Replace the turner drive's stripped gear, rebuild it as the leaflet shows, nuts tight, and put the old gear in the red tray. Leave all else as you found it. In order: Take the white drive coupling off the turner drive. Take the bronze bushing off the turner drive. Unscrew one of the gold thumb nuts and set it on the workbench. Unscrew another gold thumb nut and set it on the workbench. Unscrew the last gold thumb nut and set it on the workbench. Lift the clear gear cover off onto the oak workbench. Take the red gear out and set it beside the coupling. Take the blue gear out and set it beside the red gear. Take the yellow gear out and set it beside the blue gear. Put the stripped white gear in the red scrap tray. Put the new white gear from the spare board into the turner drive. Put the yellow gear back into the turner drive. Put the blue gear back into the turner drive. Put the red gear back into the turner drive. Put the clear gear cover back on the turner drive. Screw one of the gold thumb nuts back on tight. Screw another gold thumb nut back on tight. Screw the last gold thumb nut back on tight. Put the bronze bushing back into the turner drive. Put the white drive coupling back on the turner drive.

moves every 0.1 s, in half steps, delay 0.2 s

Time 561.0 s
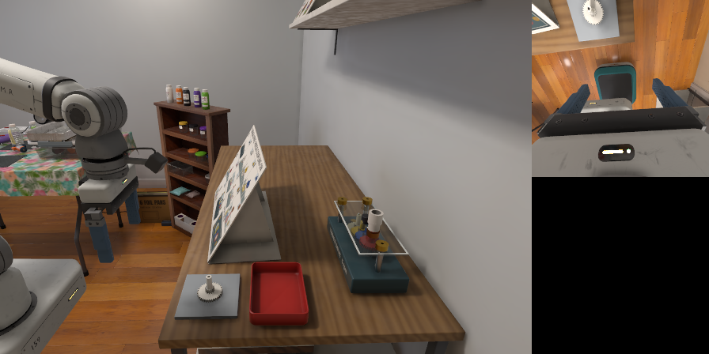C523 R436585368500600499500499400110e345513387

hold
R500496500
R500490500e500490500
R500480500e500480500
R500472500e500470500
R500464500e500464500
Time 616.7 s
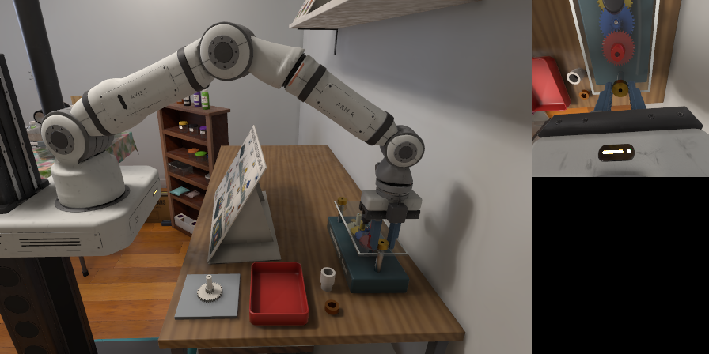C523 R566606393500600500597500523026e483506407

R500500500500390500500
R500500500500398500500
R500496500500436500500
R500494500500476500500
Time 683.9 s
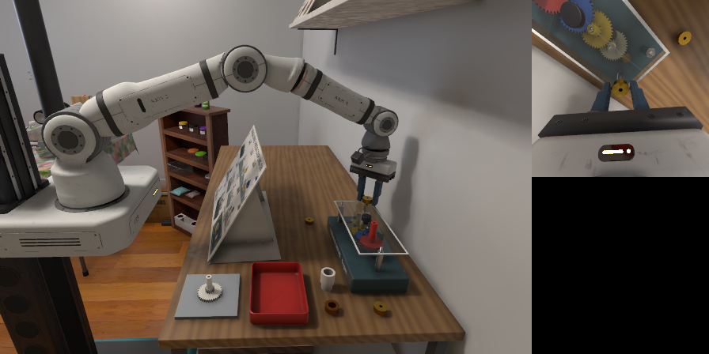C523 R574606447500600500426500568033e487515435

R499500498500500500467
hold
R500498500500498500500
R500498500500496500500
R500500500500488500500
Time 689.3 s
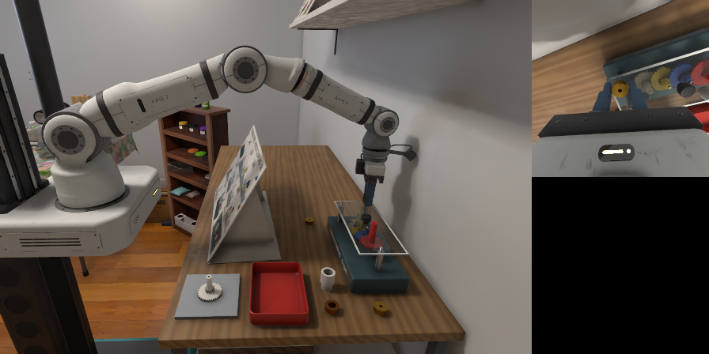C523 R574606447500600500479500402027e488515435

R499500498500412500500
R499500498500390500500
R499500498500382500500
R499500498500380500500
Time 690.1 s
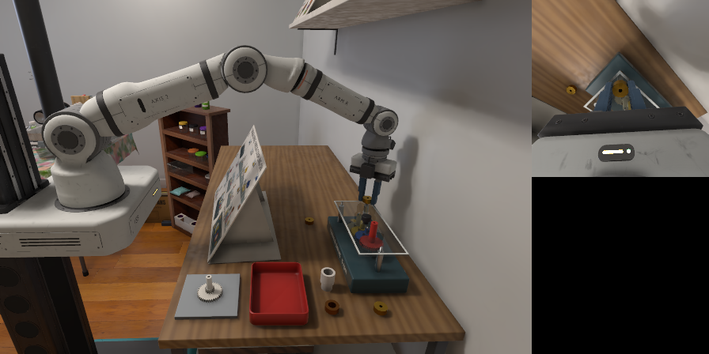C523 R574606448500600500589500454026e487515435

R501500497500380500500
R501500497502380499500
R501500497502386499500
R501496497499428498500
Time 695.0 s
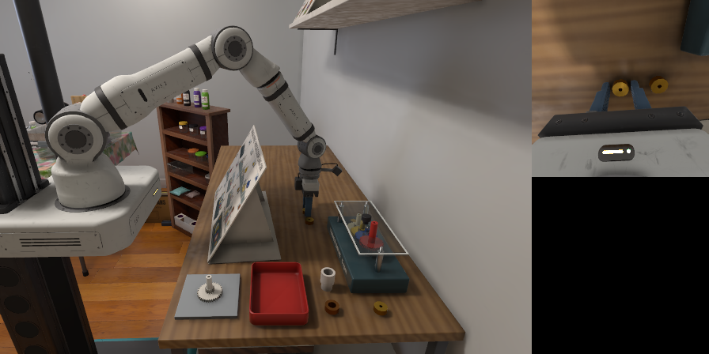C523 R536629479500600500502500400036e476503455

R515396470
R526406448
R537426428
R545444414
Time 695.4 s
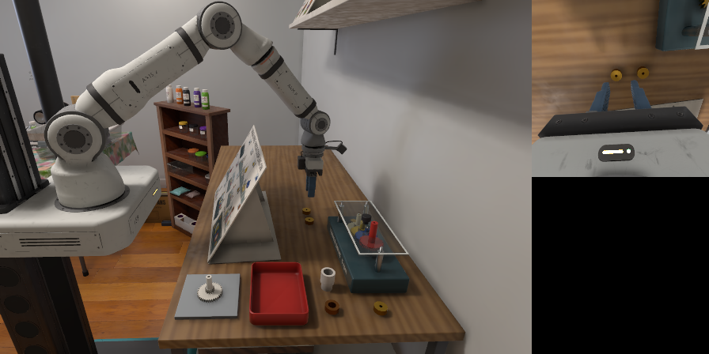C523 R539609473500600500502500400036e471491449

R551460404
R552472398
R552482398500500500500
R552490398
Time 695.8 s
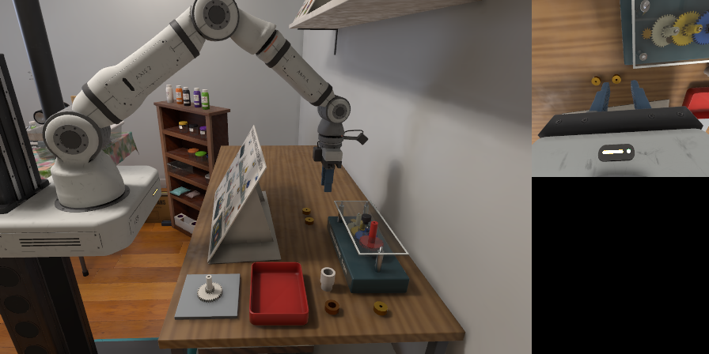C523 R549599453500600500502500400036e473489438

R552496398
R553498400
R546504411
R537508428
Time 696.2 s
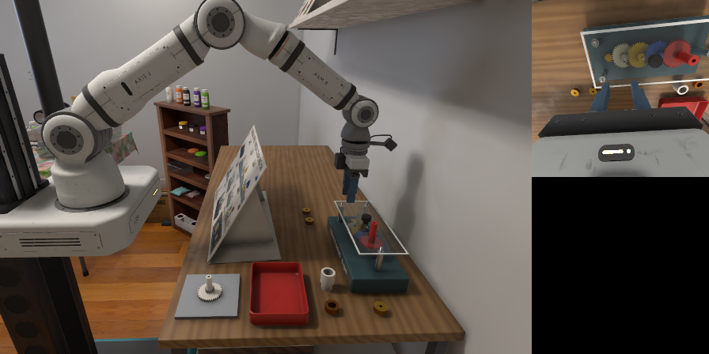C523 R560598432500600500502500400036e478495427

R522512455
R511512480
R503508494
hold
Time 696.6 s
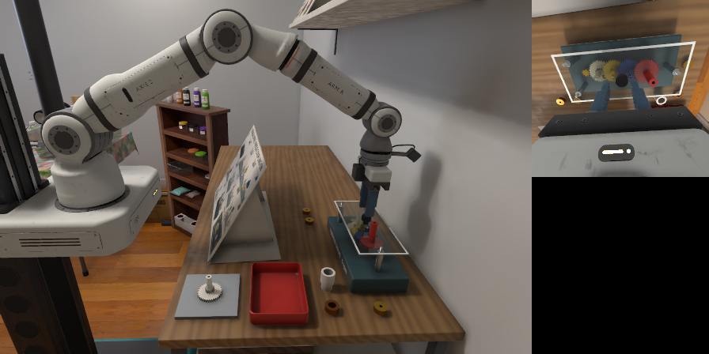C523 R565600421499600500502500400036e481500422

hold
hold
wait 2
R500516500
R500530500
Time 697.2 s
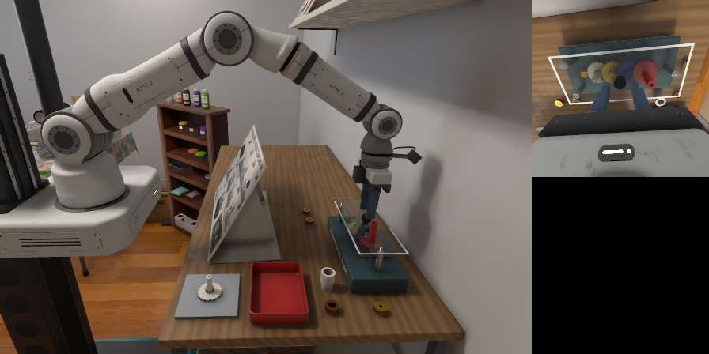C523 R565601421500600500502500400036e482500421

R500534500
R500524500
R500512500
R500504500
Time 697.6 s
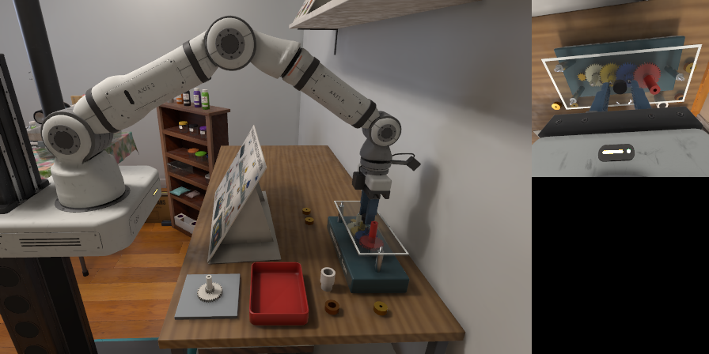C523 R566606421500600500502500400036e483504421

hold
hold
R500498500502500499464
hold
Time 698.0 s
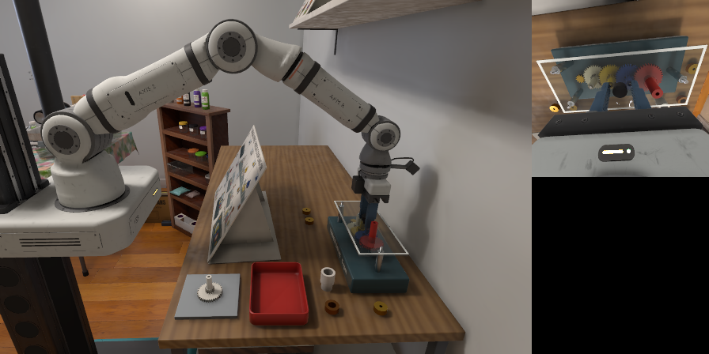C523 R566607421500600500502500400036e484504421

R500498500500500500500
hold
hold
hold
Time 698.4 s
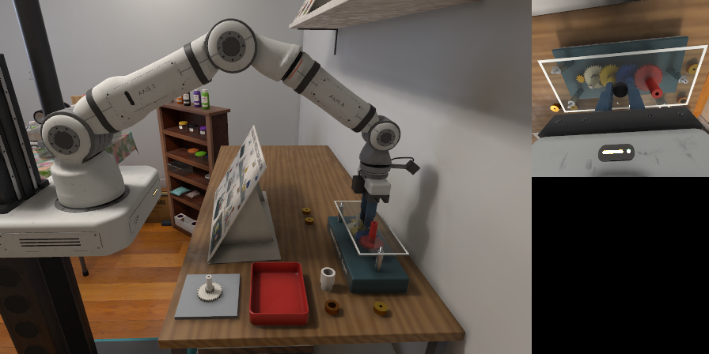C523 R566607421500600500502500400023e484504421

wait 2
R499484498
R500466500
R500444500
R499432503
R498432513
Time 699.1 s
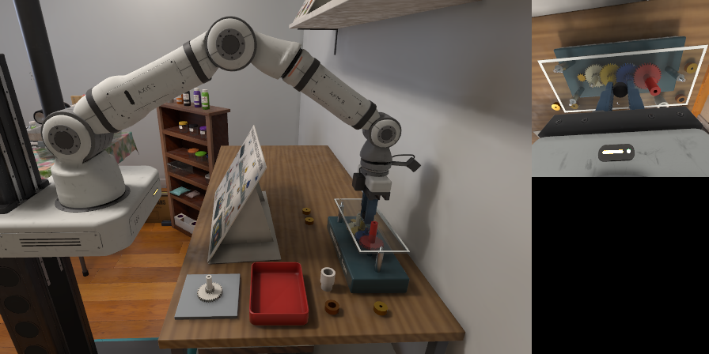C523 R566604421500600500502500400023e483502421

R495446528
R494460559
R493472587
R492480606
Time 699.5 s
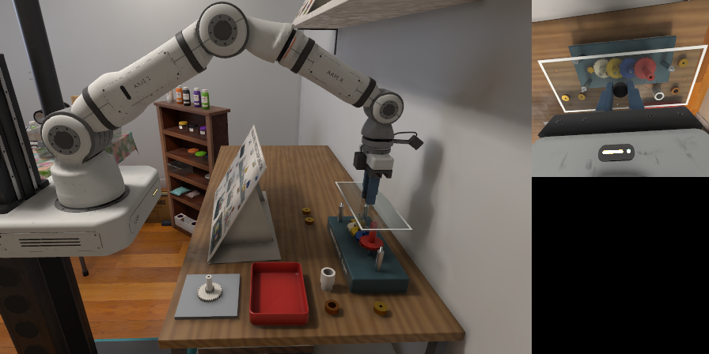C523 R565591423500600500502500400023e479496422

R489488610
R489494610
R489496610
R489504610
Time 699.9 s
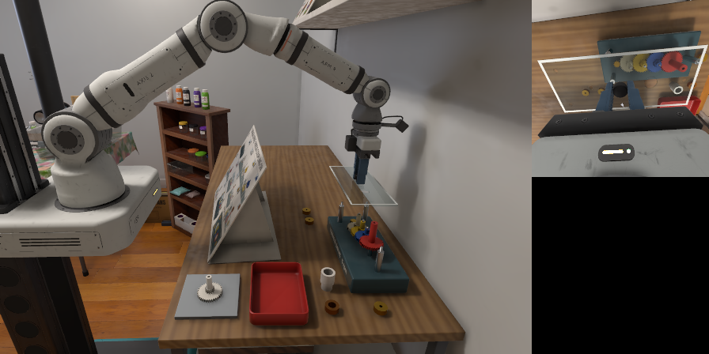C523 R564587447500600500501500400023e477495435

R491512609
R491526604
R491542600
R491562588
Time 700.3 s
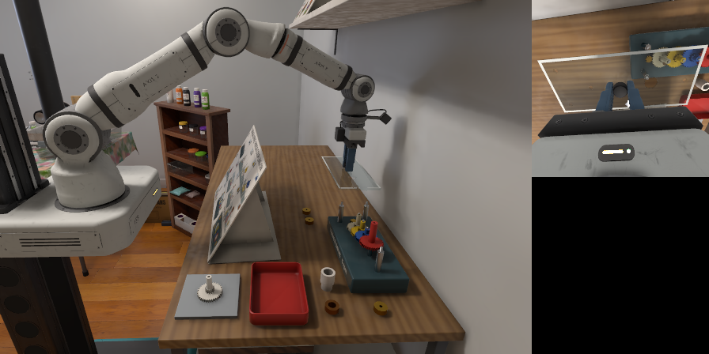C523 R562589470500600500501500400023e477499447

R493576576
R496590558
R497598543
R498602529
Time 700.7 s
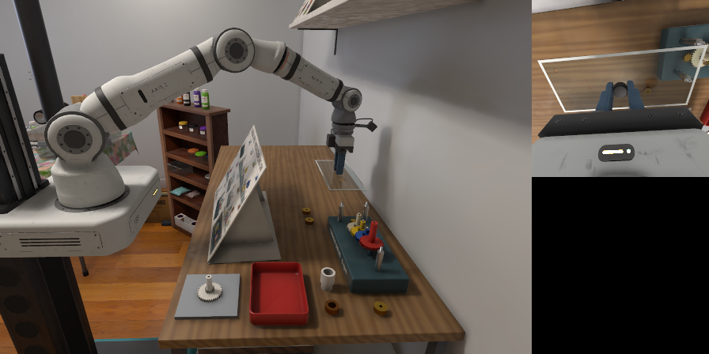C523 R560603488500600500501500400023e480511456

R498598517
R498584508
R499564505
R499542503
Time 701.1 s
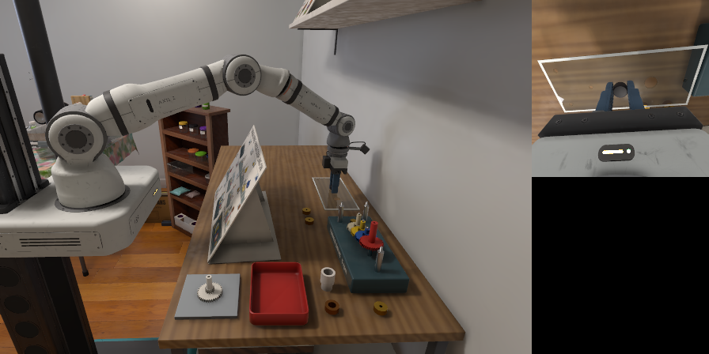C523 R560624493500600500501500400023e483525460

R498526501
hold
R499504498
hold
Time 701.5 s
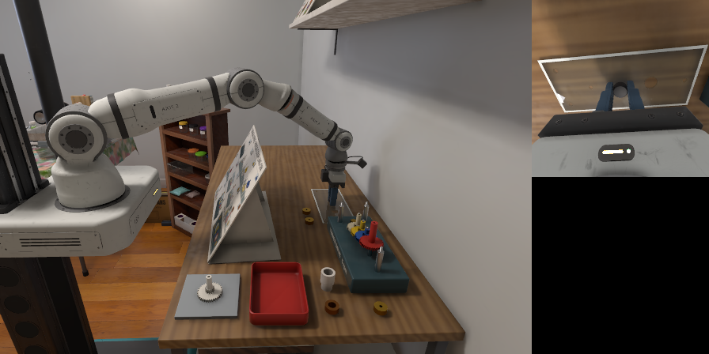C523 R560632494500600500502500400023e484529461

hold
R499504498500500500510
R499504498500500500509
hold
hold
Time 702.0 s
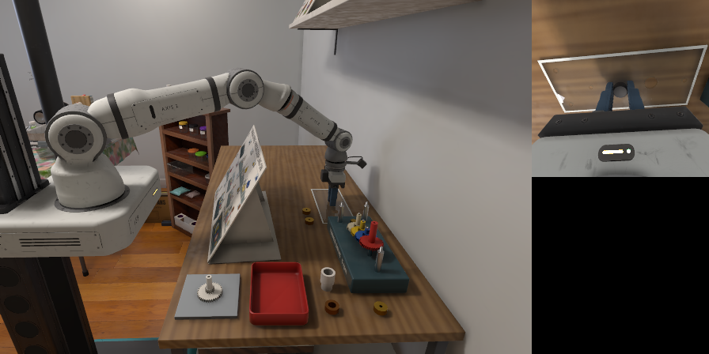C523 R560632494500600500502500400029e484529461

hold
hold
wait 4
R500478500
R500454500
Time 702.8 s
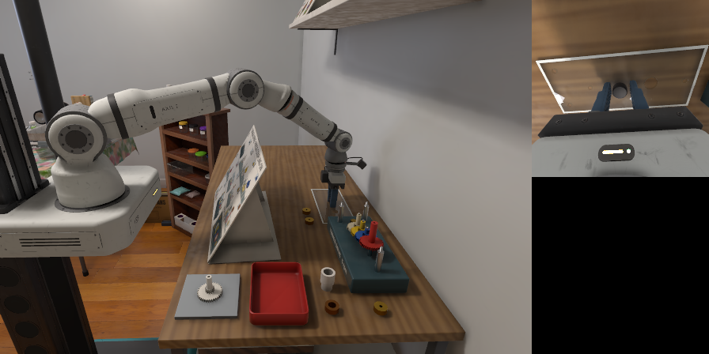C523 R560633494500600500502500400032e484529461

R501422497
R499404491
R503398468
R502406443
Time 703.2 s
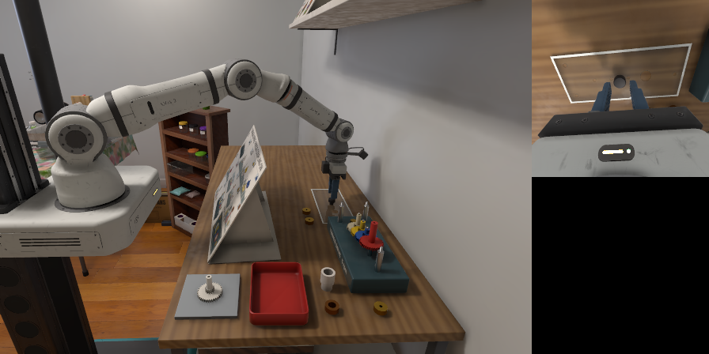C523 R560621493500600500502500400032e483523460

R504422419
R507440404
R509456396
R509466391
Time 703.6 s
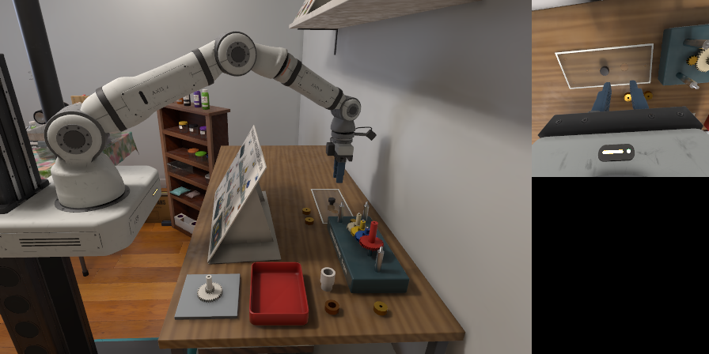C523 R561602477500600501502500400032e480505450

R508476389
R507482388
R509488387
R509490387
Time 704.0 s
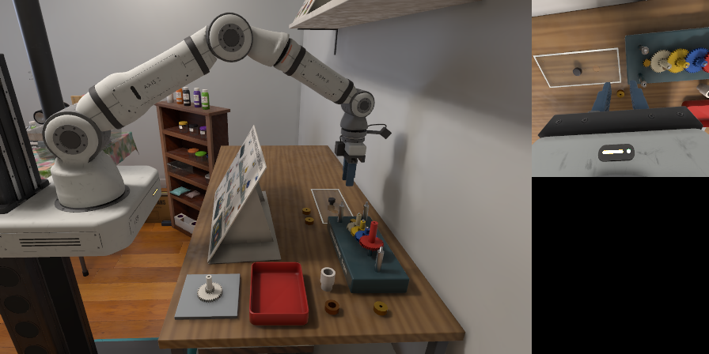C523 R562597457500600501501501400032e479500441

R509494387
R509496387
R507500388
R506502390
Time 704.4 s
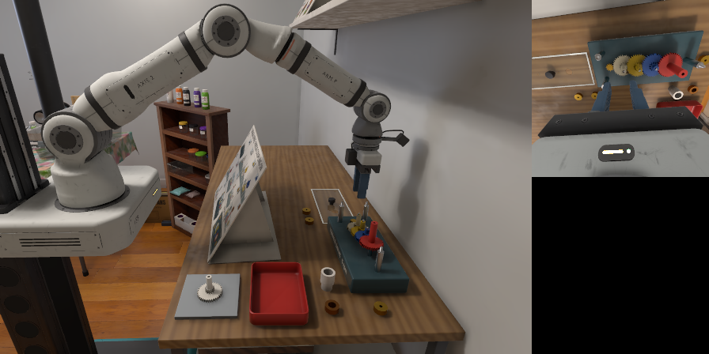C523 R564595430500600500501500400032e479497426

R506504406
R506508425
R504512454
R503512477
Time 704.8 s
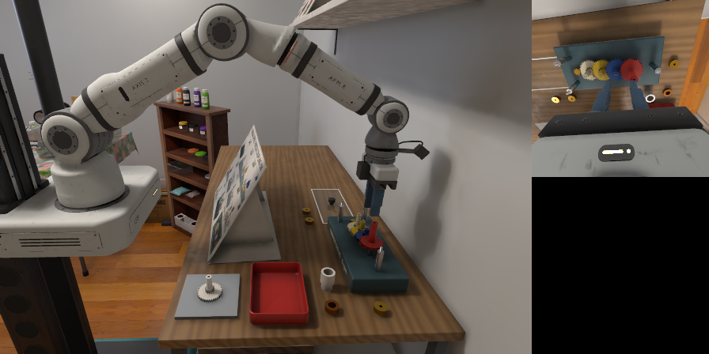C523 R565596410500600500501500400032e480499416

R500506493
hold
hold
R500500500
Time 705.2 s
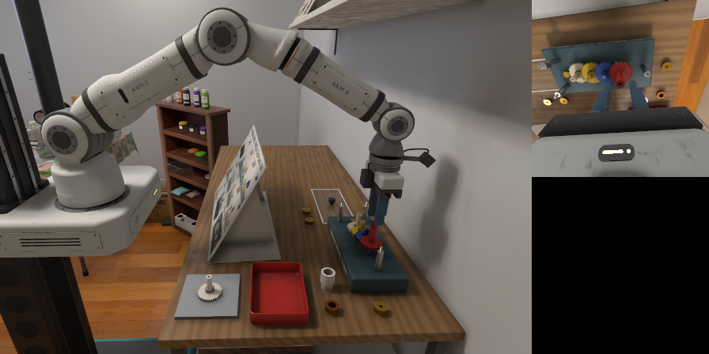C523 R566598407500600500502500400032e481500414

R500502500
R500512500
R500524500
R500536500
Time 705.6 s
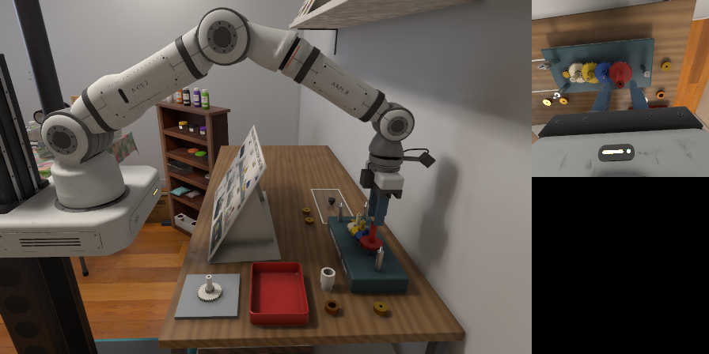C523 R566598407500600500502500400032e481500414

R500538500
R500532500
R500522500
hold
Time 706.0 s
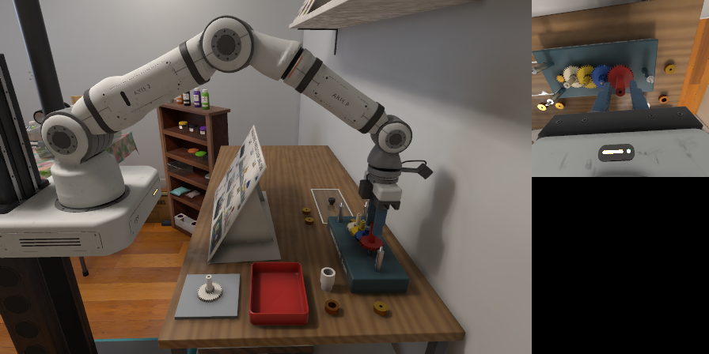C523 R566606407500600500502500400032e483504414

R500502500
hold
hold
R500500500500500500468
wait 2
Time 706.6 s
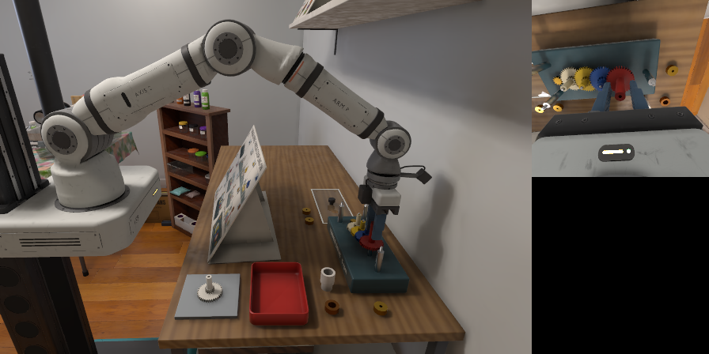C523 R566607407500600500502500400032e484505414

hold
hold
hold
hold
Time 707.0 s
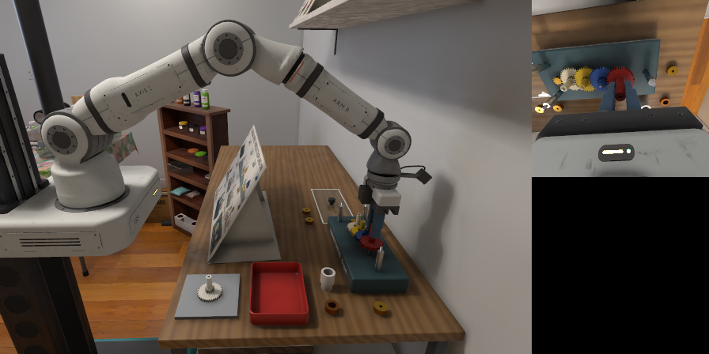C523 R566607407500600500502500400016e484505414

hold
R499480498
R499462498
R500448500
R497448499
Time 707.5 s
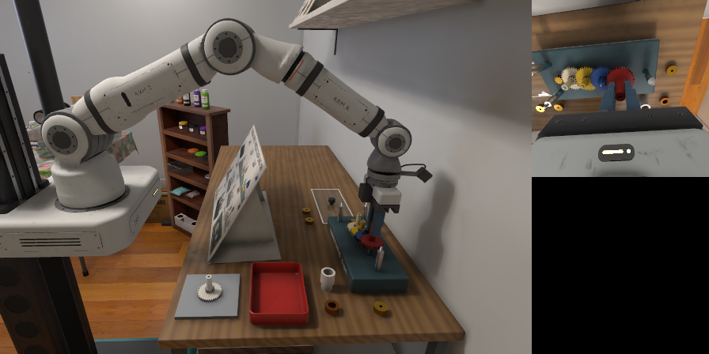C523 R566604407500600500502500400015e483503414

R491460501
R479476500
R454490501
R429500501
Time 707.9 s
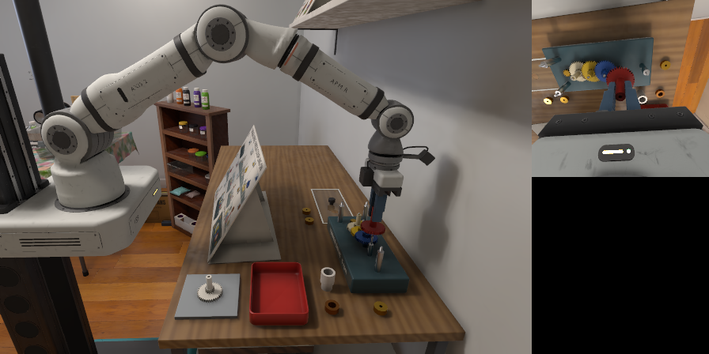C523 R564596407500600500502500400015e480497414

R411516502
R409536502
R422564501
R440582500
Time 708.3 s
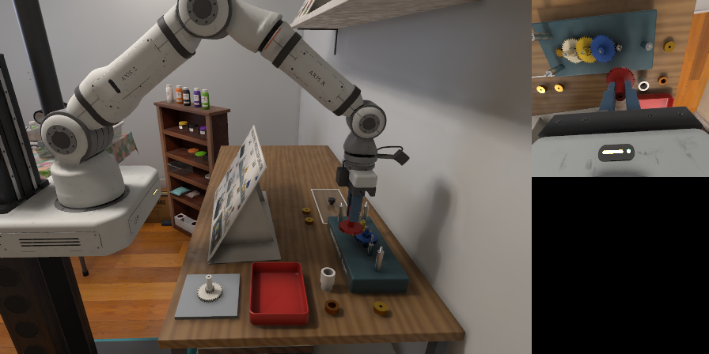C523 R550598408501600500502500400015e473488414

R462592501
R476590502
R487578501
R493560500
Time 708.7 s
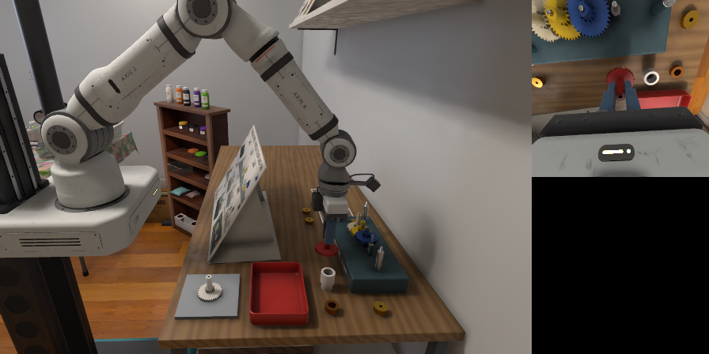C523 R539615408500600500502500400015e473488414

R497540499
R500522500
R500510500
hold
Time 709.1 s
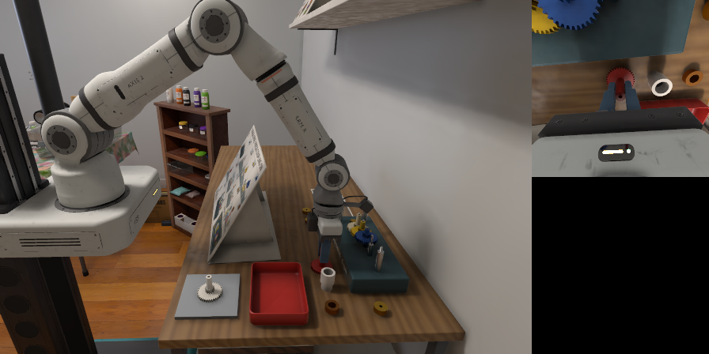C523 R537627408500600500502500400015e479496413

hold
R500502500500500500511
hold
hold
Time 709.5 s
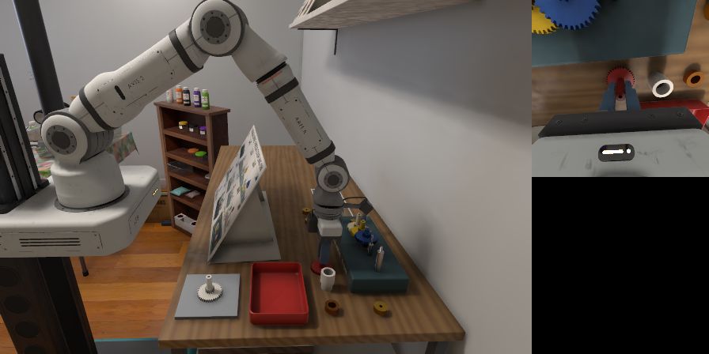C523 R538627408500600500502500400015e479496413

hold
hold
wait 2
R500478500
R500454500
